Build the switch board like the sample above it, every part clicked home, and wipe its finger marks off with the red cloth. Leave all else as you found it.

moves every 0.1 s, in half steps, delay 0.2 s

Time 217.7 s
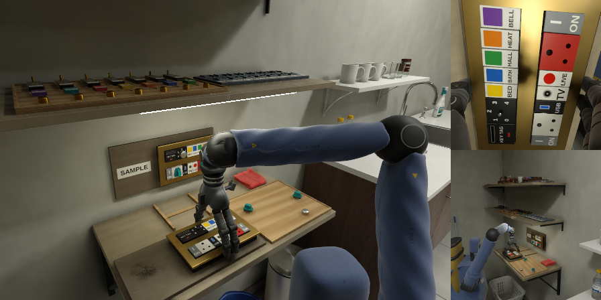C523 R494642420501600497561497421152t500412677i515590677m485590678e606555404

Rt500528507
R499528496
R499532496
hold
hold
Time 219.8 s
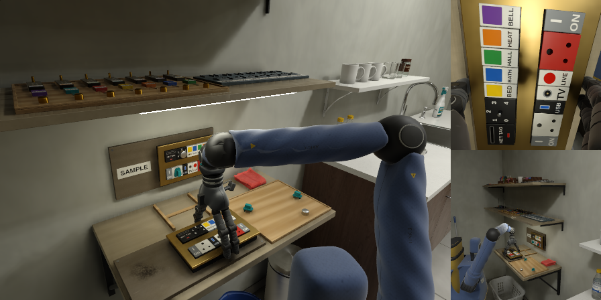C523 R494642420501600497561497421152t500408676i515592677m485591678e606555403

R499472496
R498478498
hold
R500498498t500499500i500499501
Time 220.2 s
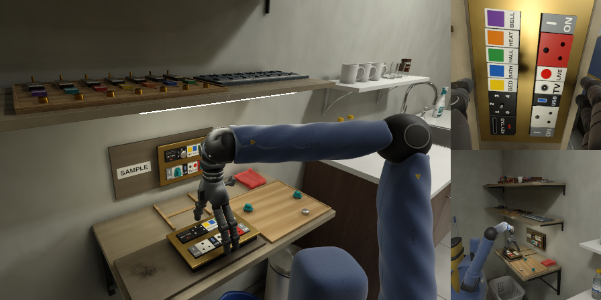C523 R494637420501600498561498421152t500409677i515592677m485591678e606553399

R498498498
hold
R504496501500504500500t500508499i500491500m500491500
R515492506502510500500t500512500i500487500m500487501
R531488512502516500500m500488500
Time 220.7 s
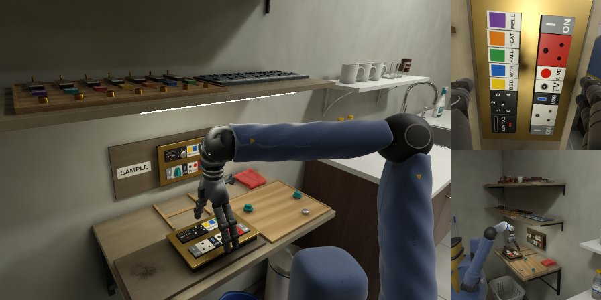C523 R494636420501600498561497420152t500408677i515591678m485591678e606553399

R544490518502522500500t500509499i500490499m500489499e541498493
R551492523502528500500t500507500i500489500m500489500e547492478
R553496523500530500500t500507500i500489500m500489500e547494478
R552498521500530500500t500506500i500488500m500488500
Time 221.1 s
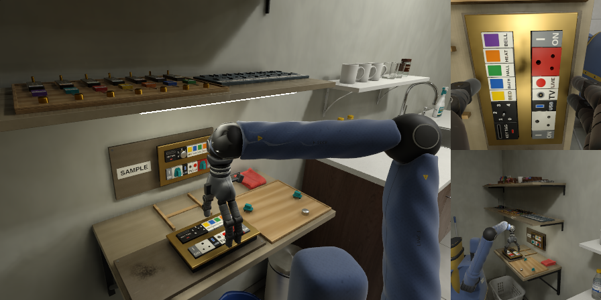C523 R502635423500600499549499413129t500423677i515575678m485574678e615552396

R553498523500530500500t500507500i500489500m500488500
R553498525500530498500t500507500i500489500m500488500
R553498525500530498500t500508500i500488500m500488500e539504495
R551500523502528498500t500509500i500488500m500488500e538496473
